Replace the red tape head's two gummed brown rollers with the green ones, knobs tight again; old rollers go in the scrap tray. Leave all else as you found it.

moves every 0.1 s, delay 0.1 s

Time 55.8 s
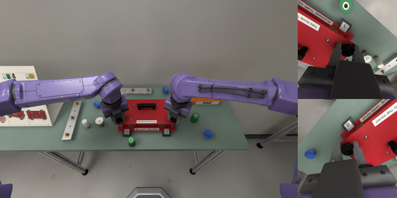C552 R528635325500600500408500540030e604566293 L467635325500600500413500450030e392564290 E500552

R500499500500423500500e502519500 L501499500500423500500e498514500
R500499500500423500500 L501499500500423500500
R500499500500423500500e502518499 L501499500500423500500e499510500
R500499500500436500500 L501499500500436500500e499511500
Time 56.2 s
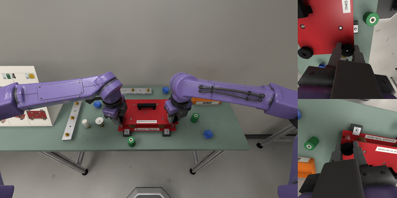C552 R528635325500600500411500454030e605572293 L467635325500600500485500401030e392568290 E500552

R500499500500460500500 L500500500500460500500
hold
L500500500500494500500
hold
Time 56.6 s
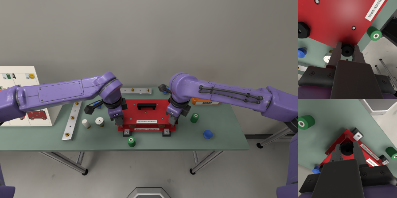C552 R528635325500600500441500419030e605576293 L467635325500600500530500405030e391571290 E500552

hold
hold
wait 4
R501499500500500500511 L501500500500500500511
hold
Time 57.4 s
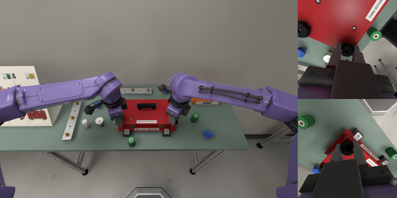C552 R528635325500600500441500419030e605576293 L467635325500600500531500405033e391571290 E500552

hold
hold
R500500499500512500500 L500499499500513500500
R499500499500534500500 L499499500500534500500
